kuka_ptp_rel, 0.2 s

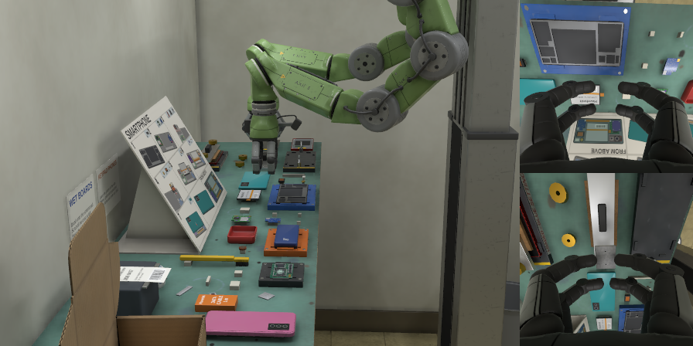R joints 15 -32 82 48 137 123 -57, 439 -292 85, -1 1 -100, -100 0 1, 21, tips 18 -19 130, 18 18 131, -18 12 128, -18 -12 128. L joints -24 -23 56 77 55 -141 -12, 406 52 87, 0 0 -100, 0 100 0, 28, tips 18 22 130, 18 -22 131, -18 -22 131, -18 22 131. Torso joints 763. Base. Camera 257 1744 564, 9 -96 -27, -100 -9 -2

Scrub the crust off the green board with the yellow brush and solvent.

R: PTP_REL {A1 0.00, A2 0.13, A3 -0.07, A4 -0.10, A5 0.01, A6 -0.01, A7 0.01}
R: GRIP(6.2)
L: PTP_REL {A1 0.01, A2 0.10, A3 -0.04, A4 -0.09, A5 -0.01, A6 0.02, A7 -0.02}
SET_base({forward -3.3, left 58.2, turn_left 0.00})
